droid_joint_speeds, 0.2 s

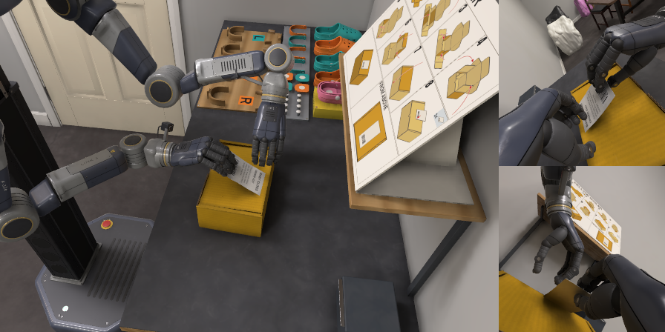R joints -22 -2 -26 91 -98 -50 96, 497 0 922, 85 -3 -53, 53 -2 85, 0, tips 15 44 123, 21 56 124, 4 56 124, -12 56 121, -28 55 110. L joints -13 53 20 55 25 -106 -81, 564 54 920, -4 -6 -100, -1 100 -6, 35, tips 15 -22 124, 21 -72 125, 4 -72 125, -13 -72 122, -28 -74 109. Torso joints 601. Base. Camera 631 -633 1618, -9 67 -73, 99 16 2

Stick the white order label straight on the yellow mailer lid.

[-0.03, -0.09, -0.01, -0.13, -0.20, -0.08, 0.26, 1.00, -0.005, -0.002, 0.002, 0.000, 0.000, 0.000, 0.000, 0.000, 0.000, 0.000, 0.000, 0.000, 0.000, 0.000, 0.000, -0.21, 0.04, 0.06, -0.09, -0.15, 0.15, 0.08, 0.63, 0.000, 0.000, 0.000, 0.000, 0.000, 0.000, 0.000, 0.000, 0.000, 0.000, 0.000, 0.000, 0.000, 0.000, 0.000, -0.004, 0.000, 0.000, 0.00]
